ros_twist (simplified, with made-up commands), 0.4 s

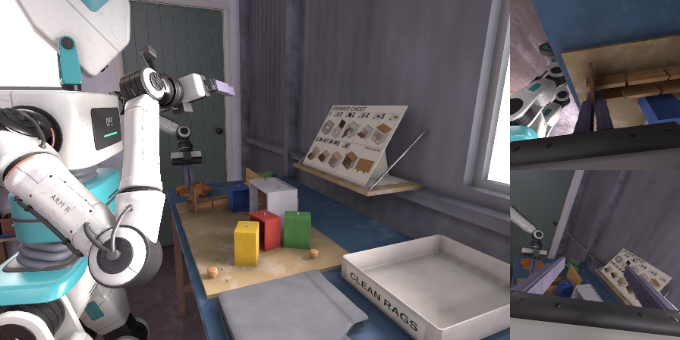R 400 8 460, 45 89 -7, 86 -42 28, 128. L 309 432 90, 10 -46 -88, 98 21 0, 5. Base. Camera 403 -807 448, 15 96 -22, 99 -15 0

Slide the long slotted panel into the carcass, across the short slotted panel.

right_twist: {linear: {x: 0.000, y: 0.000, z: 0.000}, angular: {x: 0.00, y: 0.00, z: 0.00}}
right_gripper: {position: 0.128}
left_twist: {linear: {x: 0.000, y: 0.000, z: 0.021}, angular: {x: 0.00, y: 0.00, z: 0.00}}
left_gripper: {position: 0.000}
cmd_vel: {linear: {x: 0.000, y: 0.000}, angular: {z: 0.000}}
